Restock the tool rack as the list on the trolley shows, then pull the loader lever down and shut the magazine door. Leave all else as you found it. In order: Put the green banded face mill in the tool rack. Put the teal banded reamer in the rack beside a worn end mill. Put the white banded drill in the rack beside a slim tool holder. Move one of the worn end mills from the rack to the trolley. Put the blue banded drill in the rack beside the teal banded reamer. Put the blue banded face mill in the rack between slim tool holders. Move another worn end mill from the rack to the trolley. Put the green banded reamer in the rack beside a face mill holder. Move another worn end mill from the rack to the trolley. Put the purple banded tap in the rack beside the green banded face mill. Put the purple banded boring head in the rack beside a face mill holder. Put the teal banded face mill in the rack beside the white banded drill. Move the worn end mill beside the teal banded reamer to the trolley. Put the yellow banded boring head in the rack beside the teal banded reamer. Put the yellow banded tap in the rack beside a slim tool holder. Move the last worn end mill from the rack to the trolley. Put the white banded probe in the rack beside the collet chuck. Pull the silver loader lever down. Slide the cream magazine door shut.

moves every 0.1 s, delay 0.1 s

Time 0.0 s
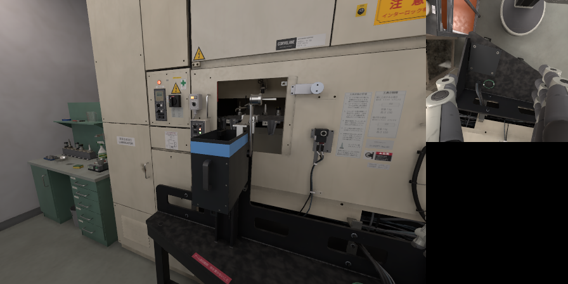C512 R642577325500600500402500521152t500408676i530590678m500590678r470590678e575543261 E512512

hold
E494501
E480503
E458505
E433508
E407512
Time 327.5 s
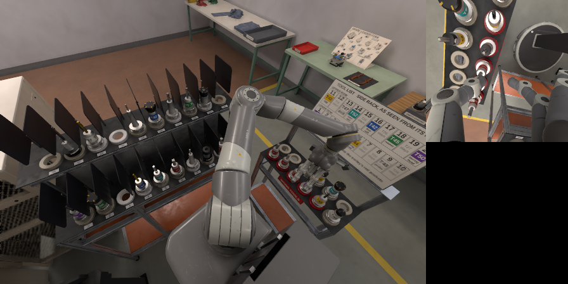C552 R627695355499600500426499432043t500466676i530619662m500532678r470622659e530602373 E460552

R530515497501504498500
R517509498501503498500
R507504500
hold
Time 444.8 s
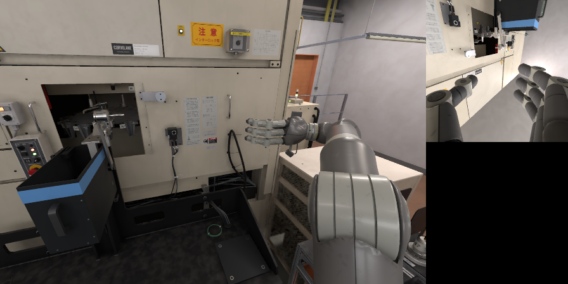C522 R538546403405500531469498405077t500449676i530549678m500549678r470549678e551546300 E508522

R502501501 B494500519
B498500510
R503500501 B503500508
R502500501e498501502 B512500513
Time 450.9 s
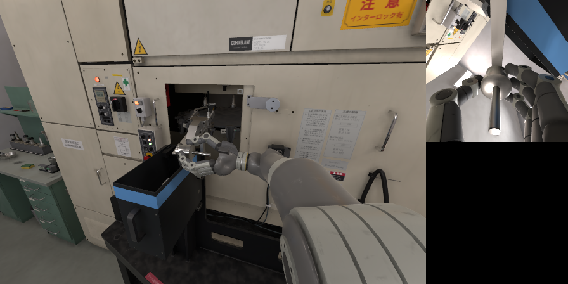C522 R478567385405499532475566429049t500462676i530523676m500534678r470522676e529536270 E508522

R489551467514499494500t500516496m500487497r500503501
R491553472514500494500t500515496i500502501
R492555476514500494500m500487497
R493557481514500494500t500514496e461509519
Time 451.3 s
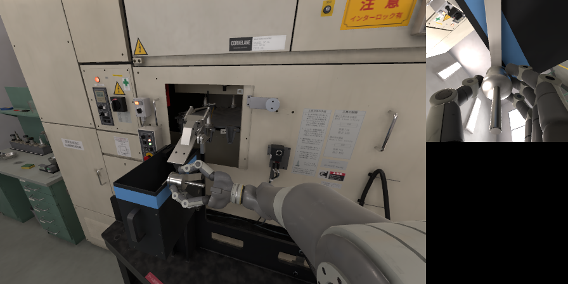C522 R473587370405499532481583448050t500463676i530525676m500536678r470525676e532535266 E508522

R495558485514499494500e454515528
R497559490514499494500t500515497m500485497e455521537
R499560495514500495500t500515497e459526544
R500559501514500495500i500499500r500499500
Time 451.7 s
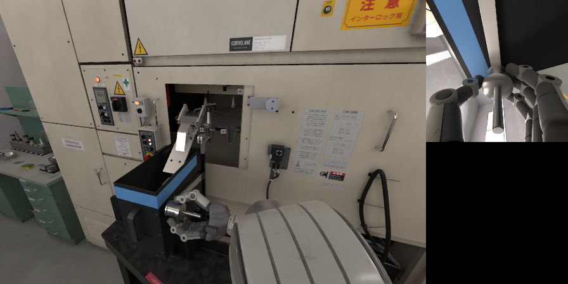C522 R471612363405500531490595469050t500464676i530525677m500537678r470525676e516541277 E508522

R502559506515500495500i500498499m500482496
R504559511515500495500t500513497m500485497r500501500
R505558514515501495500t500512497i500499499m500487497
R506555518516501495500t500511497i500501500m500488497
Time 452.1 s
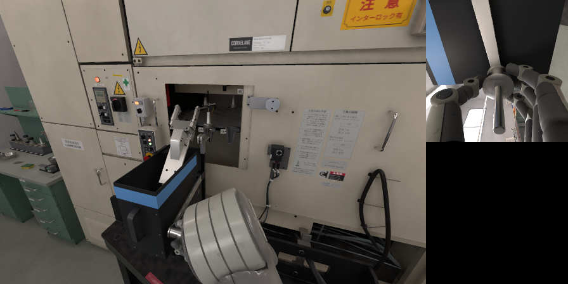C522 R471637364405500531497600492050t500465676i530525676m500538679r470524676e503555299 E508522

R508553522516500494500t500510497m500486497r500501500e492548548
R509551526515500494500t500509498i500502501m500483496e494550543
R510549529515500495500t500510498m500481496e499549538
R511546532516500495500r500498500
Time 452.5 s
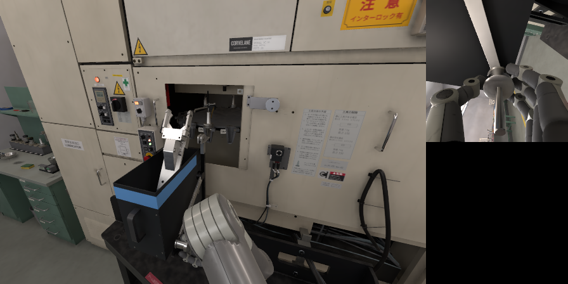C522 R474660373405500531506598517049t500466675i530526676m500538678r470527677e500576319 E508522

R512543535516501494500
R513539538515501494500t500512497i500498499m500481496r500497499
R514535541515501495500i500499500m500483497
R515532544515501495500t500511498m500485497r500499500
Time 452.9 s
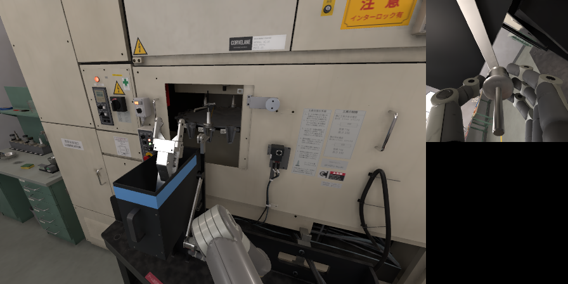C522 R479679389405500531513590541049t500465676i530526677m500537678r470526677e502597333 E508522

R516528546515501494500m500486497
R515522545514501495500t500510498
R514517543512501495500i500501500m500488498r500501500
R512512535510502496500t500508498
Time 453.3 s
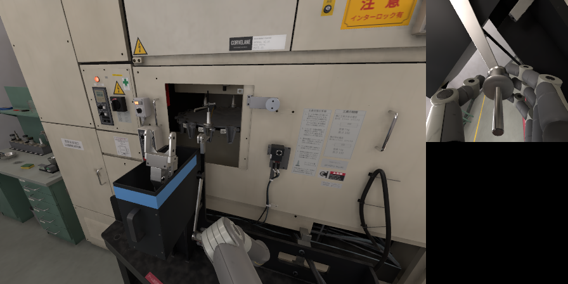C522 R486691408405499530519577562049t500465676i530526677m500537678r470525677e508616341 E508522

R509508527507502497500
R507505522506501498500t500507498i500501500m500486497
R507503521506501497500m500485497e503518502
R507503521506502497500t500508498m500484497
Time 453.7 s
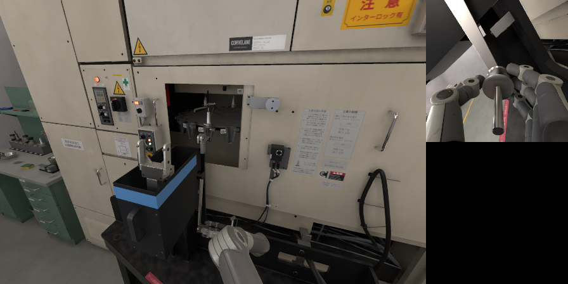C522 R490696421405499530522566572049t500465676i530527677m500538679r470526677e513628344 E508522

R506502521505501498500t500510498i500499500m500483496r500499500
R506501520504501499500t500511498
R505501517504501499500i500498500
R503501509i500499500m500487497
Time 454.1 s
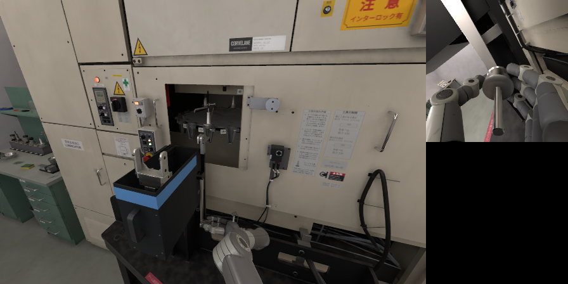C522 R493697431405500531525558577049t500465676i530526677m500537678r470526677e516636345 E508522

Rt500508498m500489498
R499500500t500503499m500496499
Rt500499500i500501500m500501500r500501500
Rt500498500i500503500m500502500r500503500
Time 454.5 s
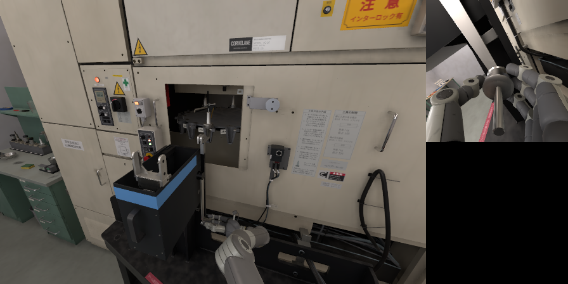C522 R494697433405500531526556579050t500464676i530525677m500538678r470525677e517638345 E508522

Rt500497500i500505500m500503500r500504500
Rt500496500i500505500m500504500r500505500
R500501500500500500500t500489500i500515501m500511500r500515501
Rt500486500i500519501m500518499r500518501
